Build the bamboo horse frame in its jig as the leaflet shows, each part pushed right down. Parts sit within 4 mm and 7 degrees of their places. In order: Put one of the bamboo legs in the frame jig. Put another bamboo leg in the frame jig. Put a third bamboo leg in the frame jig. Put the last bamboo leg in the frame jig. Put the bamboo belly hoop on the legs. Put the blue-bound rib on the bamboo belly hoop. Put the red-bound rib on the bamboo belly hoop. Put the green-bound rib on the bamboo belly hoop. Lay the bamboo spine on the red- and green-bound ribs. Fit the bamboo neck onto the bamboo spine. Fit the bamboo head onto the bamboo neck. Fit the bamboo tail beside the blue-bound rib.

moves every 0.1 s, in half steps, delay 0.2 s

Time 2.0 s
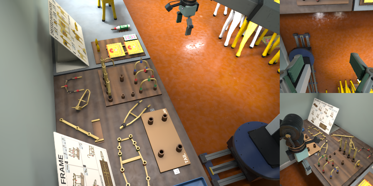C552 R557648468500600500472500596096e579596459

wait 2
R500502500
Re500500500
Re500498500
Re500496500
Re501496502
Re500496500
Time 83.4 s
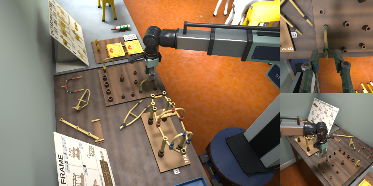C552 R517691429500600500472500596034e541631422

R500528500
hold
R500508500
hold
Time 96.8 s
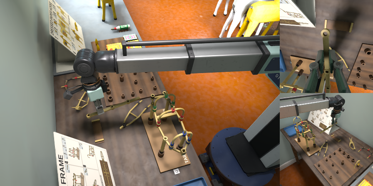C552 R468671365510599486454517587011e488614374

R607428466500450500500
R607432466500450500500
R605436466498450501500
R603442465498450501500
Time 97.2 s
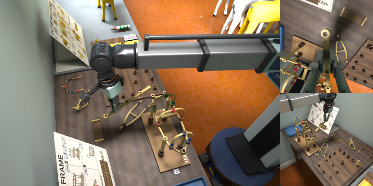C552 R486659359513599490432517571011e503603368

R602448468498450501500
R601454466501450502500
R597458468501450502500
R595464468501450502500
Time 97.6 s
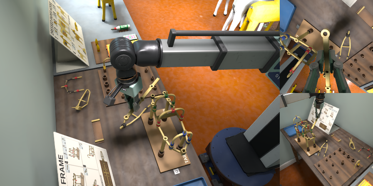C552 R502650354515599493414516549011e519596362

R590470471500448500500
R586476472500448500500
R580482473498450501500
R576488474498450501500
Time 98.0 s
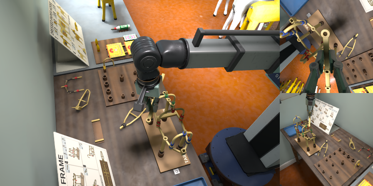C552 R516645350515599497405515526011e530592357

R569492477498450501500
R565496479500450500500
R558502482500454500500
R552506485500458500500
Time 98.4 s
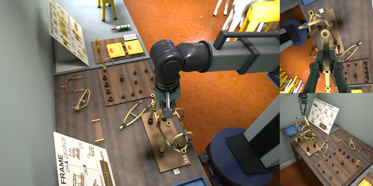C552 R528643346514599500401514498011e542590352

R541510489500468500500
R529512492500478500500
R516510496500488500500
hold
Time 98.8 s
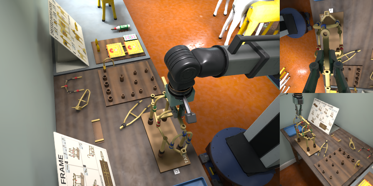C552 R536644343514599504404514476011e551591348

R502502499
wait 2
R500502500500500504500
R503506501497500508500
R503508501498498510500
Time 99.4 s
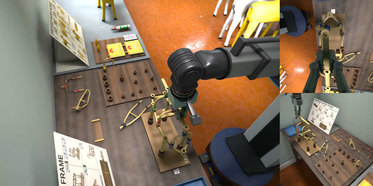C552 R537645343514599504405514472011e553592348

R503512503498498510500
R501514502
R501516502500500504500
R500518500
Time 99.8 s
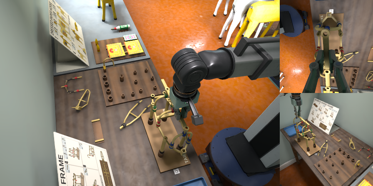C552 R538646343509600503405509472011e557593349

R500520500
R502522499
R500522500
R500520500
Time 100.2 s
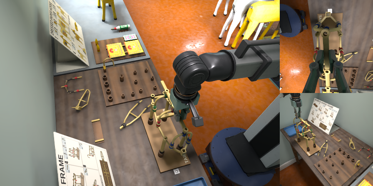C552 R538649343507600503404508472011e557596349

R500514500
hold
R500504500
hold
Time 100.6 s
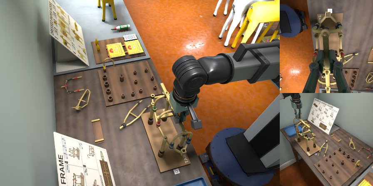C552 R538652343507600503404508472011e557598349

R500502500
hold
hold
R500502500500500500517
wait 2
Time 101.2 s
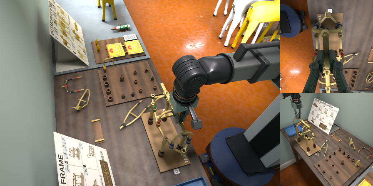C552 R538652343507600503404508472011e557598349

hold
hold
hold
R500490500500500500497
R496480500
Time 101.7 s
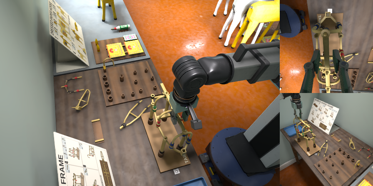C552 R538652343507600503404508472028e557598349

R483470507
R463468516498502501500
R438474533495510498500
R414484547491518495500
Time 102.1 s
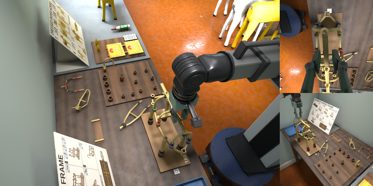C552 R536648344507600503404508472025e555594349

R398502561488526492500
R393522571488532492500
R395542575486534493500
R403556578486534493500
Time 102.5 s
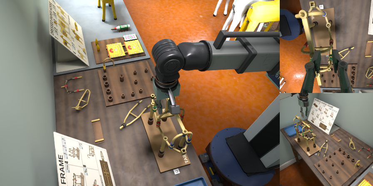C552 R523647351510599497402509481025e544593356

R409568578488530492500
R417580576488530492500
R425588573489528494500
R433596574489528494500
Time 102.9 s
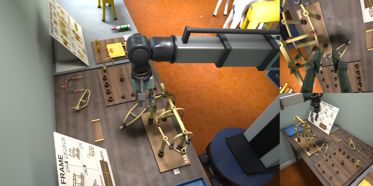C552 R507656363513598487401513498025e526600371

R439602571489528494500
R446608568489528494500
R452614566489528494500
R459618563489530494500
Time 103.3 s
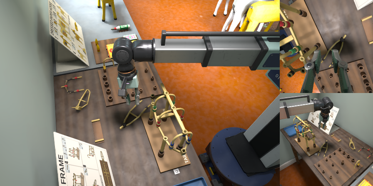C552 R495674376515596478403518515025e511618388

R467620560488532492500
R474622557486532493500
R483616546486530493500
R490604537489528494500
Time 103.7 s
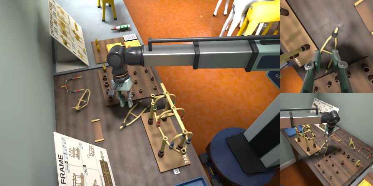C552 R489690385514594470407523528025e506631398

R496580526
R499556513497512497500
R500532506
hold
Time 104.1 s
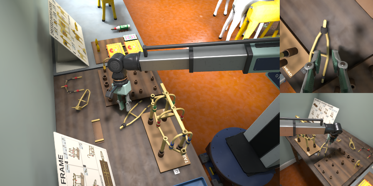C552 R487707391513592462412529539025e504648409

hold
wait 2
R503508497
R504518494
R506532489
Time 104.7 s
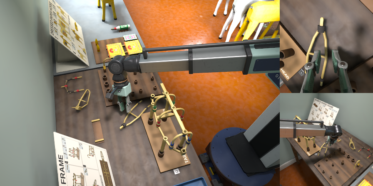C552 R488710391513591462413529540025e504652410

R506542484
R506540484
R505532487
R503518492
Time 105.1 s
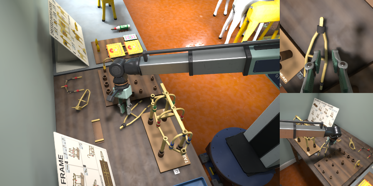C552 R489715390513591462413529540025e505657408

hold
hold
R500502500500500500475
hold
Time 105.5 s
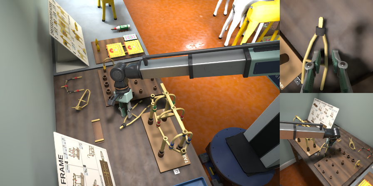C552 R489718388513591462413529540025e506659407

R500500500
hold
hold
hold
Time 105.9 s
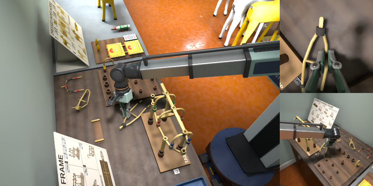C552 R489718388513591462413529540007e506659407

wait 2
R500488500
R501474502500502500500
R504452509500508506500
R507436521504516514500
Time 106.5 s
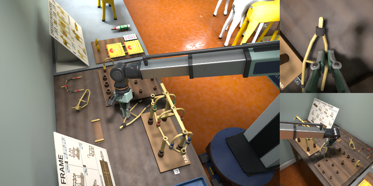C552 R489716388513591462413529540007e506658407

R510428533505526522500
R512430538506532526500
R513432540508536529500
R512434538509538531500
